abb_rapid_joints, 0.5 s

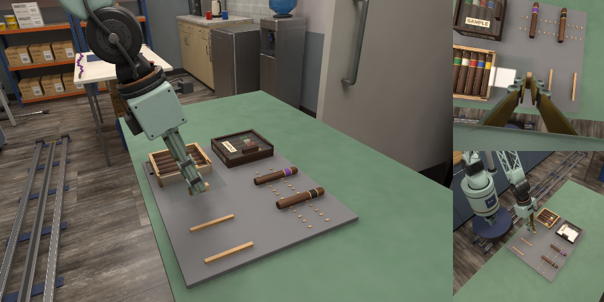R joints 8 28 125 1 10 -9, 723 -96 878, 29 -4 -96, 0 -100 4, 13. Torso joints 22. Camera 586 -638 1261, 33 81 -49, 91 -40 -5
MoveAbsJ [8.0,28.3,124.8,1.1,9.9,-9.4], vmax, fine, tool0;
g_MoveTo 12.9;
Set_torso [22.0];

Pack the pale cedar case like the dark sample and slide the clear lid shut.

MoveAbsJ [7.3,28.5,125.1,4.0,9.3,-11.4], vmax, fine, tool0;
g_MoveTo 6.9;
